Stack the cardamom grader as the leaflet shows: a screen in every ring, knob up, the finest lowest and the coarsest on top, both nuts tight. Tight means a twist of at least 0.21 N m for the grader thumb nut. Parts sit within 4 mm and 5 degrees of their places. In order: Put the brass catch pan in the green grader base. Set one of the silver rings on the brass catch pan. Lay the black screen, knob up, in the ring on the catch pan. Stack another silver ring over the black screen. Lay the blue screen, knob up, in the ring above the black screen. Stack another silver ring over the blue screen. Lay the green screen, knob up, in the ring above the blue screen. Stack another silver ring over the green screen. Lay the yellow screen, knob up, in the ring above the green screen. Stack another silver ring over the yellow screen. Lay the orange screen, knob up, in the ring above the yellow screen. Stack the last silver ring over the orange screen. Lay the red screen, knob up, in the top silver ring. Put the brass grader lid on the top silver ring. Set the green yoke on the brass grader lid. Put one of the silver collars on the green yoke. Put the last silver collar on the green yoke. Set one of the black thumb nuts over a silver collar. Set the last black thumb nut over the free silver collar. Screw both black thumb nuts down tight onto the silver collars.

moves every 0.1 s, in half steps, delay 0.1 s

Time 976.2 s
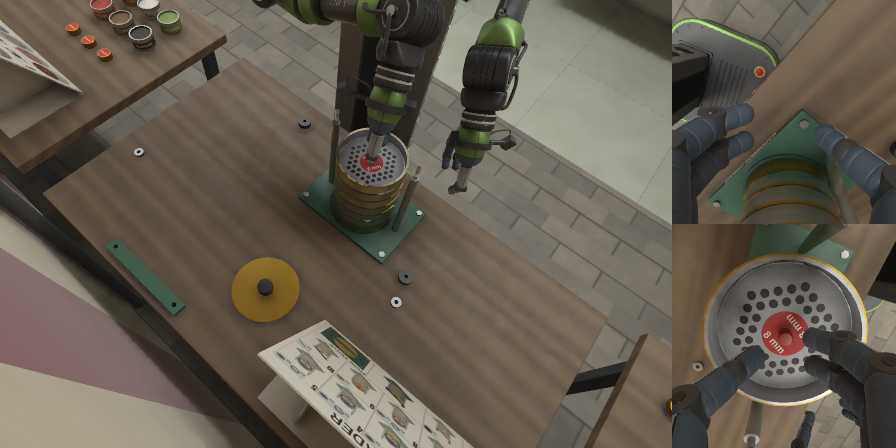C563 R529658369498600502528498596034t500474647i512525648m488525648e479625446 L573683371500600500492500400044t500531645i512470646m488470646e607601464

Rt500462496i500535497m500538496
Ri500526495m500524495
Ri500512497
hold
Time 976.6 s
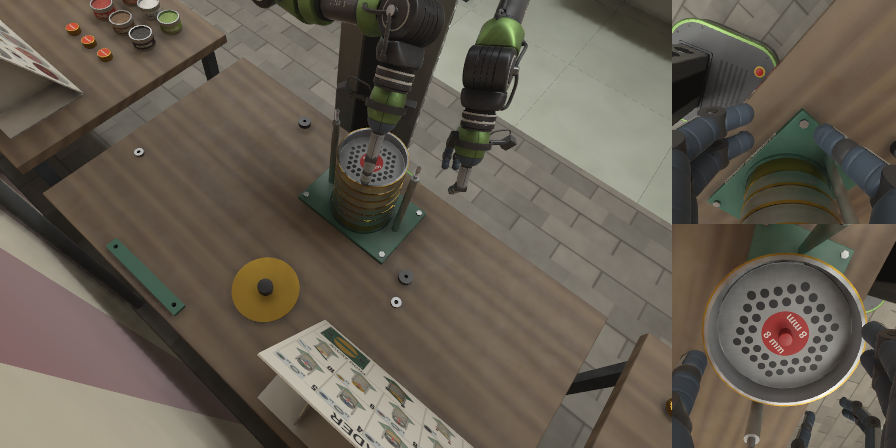C563 R529658369498600502528498596123t500429647i512568648m488569648e479625446 L573683371500600500492500400044t500531645i512470646m488470646e607601464

hold
R484490492502502499500t500504500i500495500m500495500 L491482493498498501500
R466484481502504499500t500509500i500491500m500491500 L482464483498496501500
R444482469502508499500t500511500i500489500m500488500 L471444471498492501500
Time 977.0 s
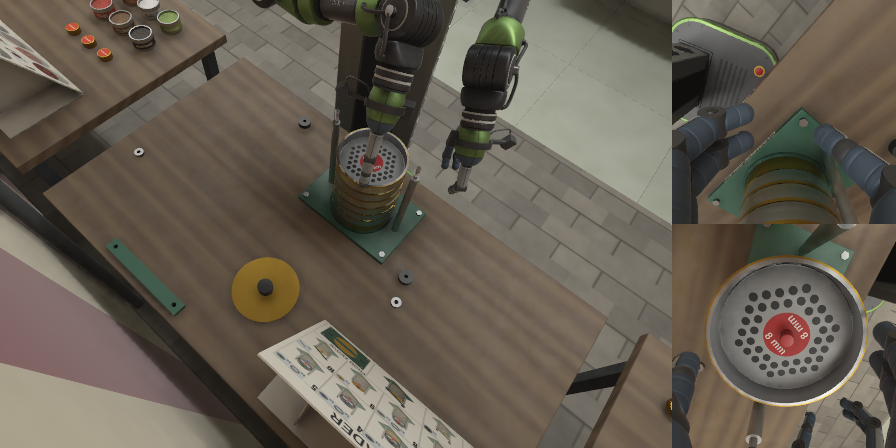C563 R527657368498600503529498596125t500428646i512570647m488570647e479625446 L573682370500600499493499400044t500531645i512470646m488470646e608601464

R425486459500510500500t500510499i500489499m500489499 L461432464498492501500
R406494450500510500500t500510499i500491499m500496499 L449420456497490499500
R391502445498510501500t500506500m500495500 L440414453497490499500
R382512445498512501500t500504500i500495500m500494500 L428412452497490499500
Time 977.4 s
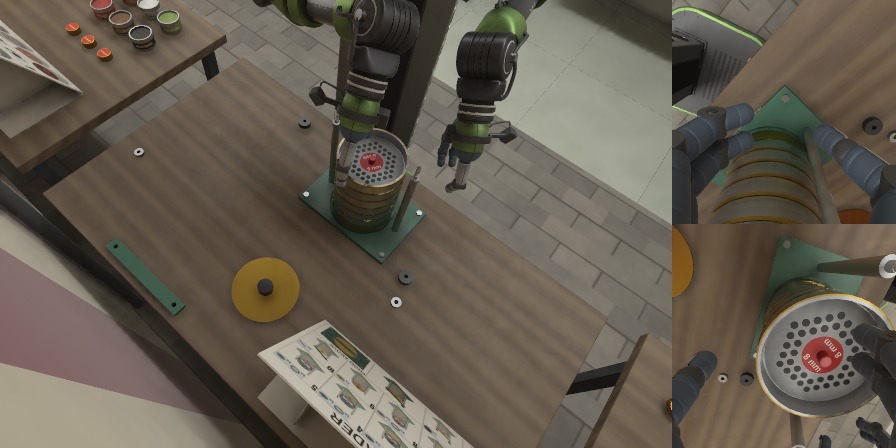C563 R515655361499600503534497594099t500442646i512557646m488559646e479625446 L566671364499600498497498400044t500531645i512470646m488470646e614604456

R377522442498514501500t500508500i500494500m500490500 L420414453500490500500
R373532444496514502500t500509499i500494500m500494500 L409424457
R371540445496514500500i500491500m500492500 L399436459500496500500
R369550450496514502500t500505500i500494500 L386454460
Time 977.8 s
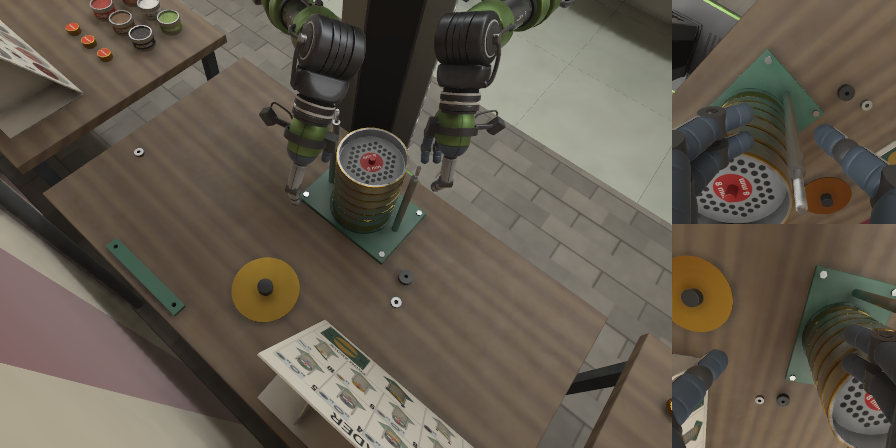C563 R495659351499600503541498591084t500450645i512551646m488550646e479625446 L553657356500600498502498400044t500531645i512470646m488470646e613613439

R370556452496514502500t500506498i500491496m500491496 L379472459502502499500
R371562456496514502500t500506497i500494497m500494497 L374492452503504501500
R372566457496514502500t500509491i500492491m500492491 L373508444503508501500
R374568461498514501500m500495493 L375526439503512501500
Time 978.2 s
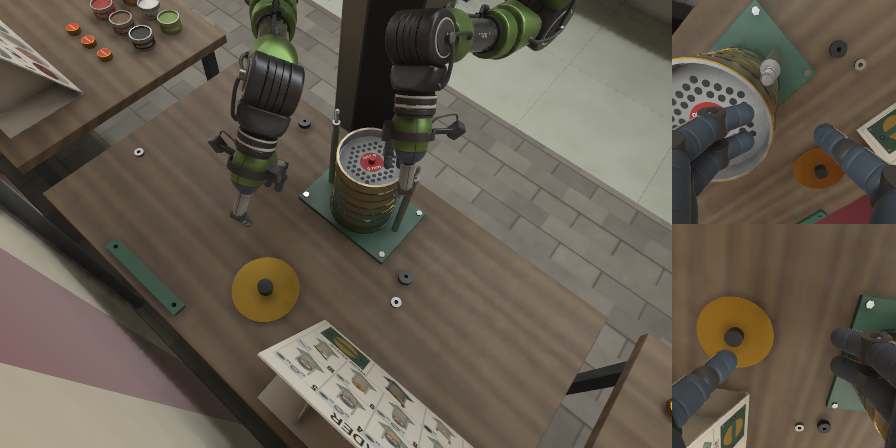C563 R474668343499600502548499588067t500457643i512541643m488541643e479625444 L534653349500600498501498400044t500531645i512470646m488470646e601622420

R374570463498514501500t500507489i500493489m500493489 L378540435503514501500
R377570464498514501500t500504497i500501500m500501500 L383554436503514501500
R378572466498514501500i500499500m500499500 L386566439501516502500
R378572466498514501500t500504496i500496496m500496496 L392578443500516500500
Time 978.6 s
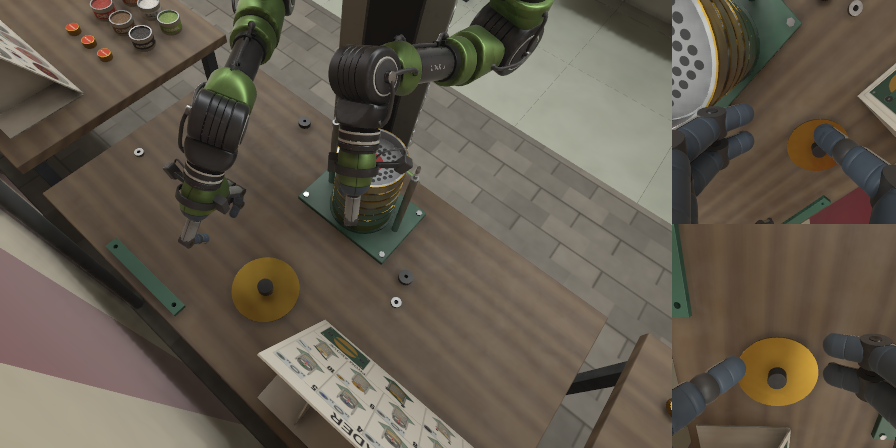C563 R453680337500600501555499584053t500465634i512535636m488536636e478625437 L514660338500600500494500400044t500531645i512470646m488470646e584625407

R376572467498514501500i500495494m500495494 L395586446500518500500
R379572468498512501500m500496496 L401592450499518503500
R384570470498512501500t500503499i500497499m500497499 L407596452499518503500
R391564471496512502500t500502499i500499499m500499499 L415598455499516503500
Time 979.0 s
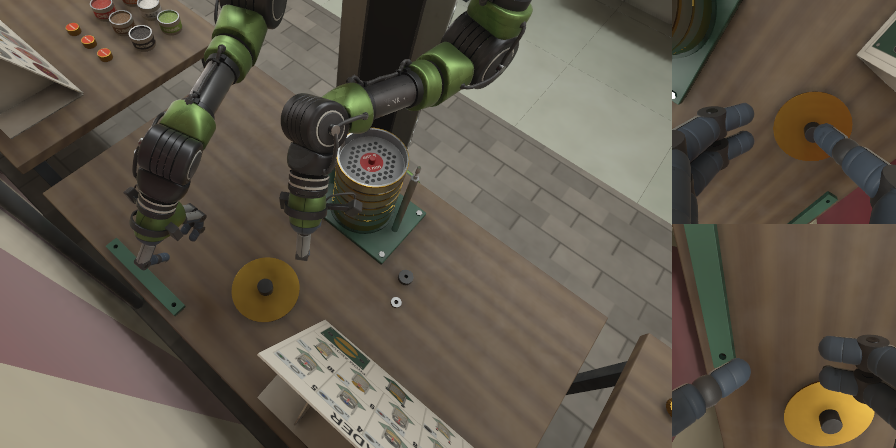C563 R436691331500600501560499580045t500469630i512531631m488531631e473623426 L498672330501600501485501401044t500531645i512470646m488470646e570624397

R401558474496510502500t500503499i500498499m500498499 L420596459499514503500
R415548479498510501500t500501500i500499500 L429590464499514503500
R433538484t500502500i500499500m500498500 L438584469499512503500
R458524491t500501500m500499500 L449570476499512503500
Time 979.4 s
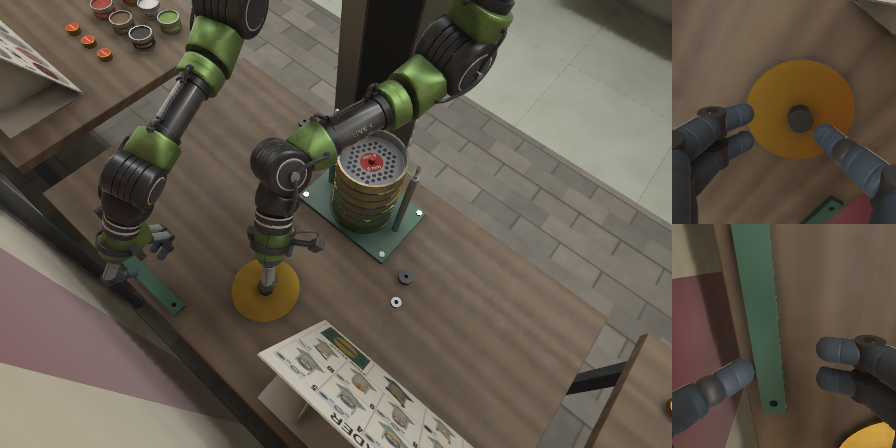C563 R417702326501600500566499576040t500472629i512529630m488528630e465619415 L483690321500600501476501403044t500531645i512470646m488470646e558621389

R481510495499502503500t500502500i500499500m500499500 L460556482
R496502500t500499500 L477536490498506501500
hold
hold
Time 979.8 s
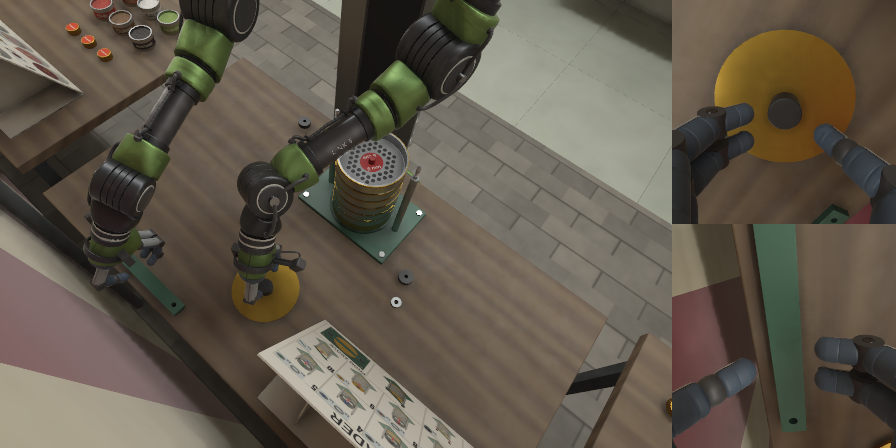C563 R413704325500600500566500575038t500472629i512528630m488527630e461616410 L476699318500600500471500404044t500531645i512470646m488470646e549616383

hold
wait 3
L503498501
R504496500 L504498500
hold
